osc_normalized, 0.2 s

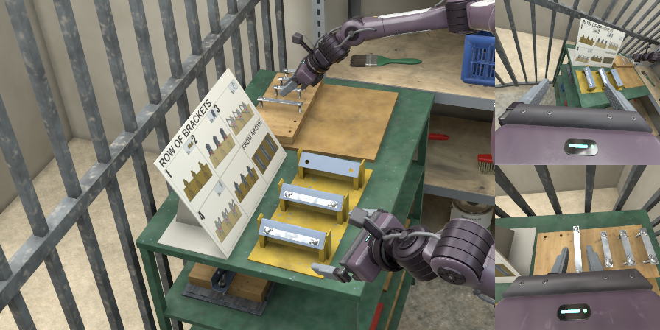R 649 -543 117, 70 -10 -71, -15 -99 0, 34. L 409 282 340, 66 -55 -51, -46 -83 30, 110. Base. Camera 305 1174 1238, 21 -75 -62, -98 -20 -9

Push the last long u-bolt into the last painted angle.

[0.048, -0.007, -0.062, 0.000, 0.000, 0.000, 0.38, 0.000, 0.000, 0.000, 0.000, 0.000, 0.000, -1.00, 0.000, 0.000, 0.000]
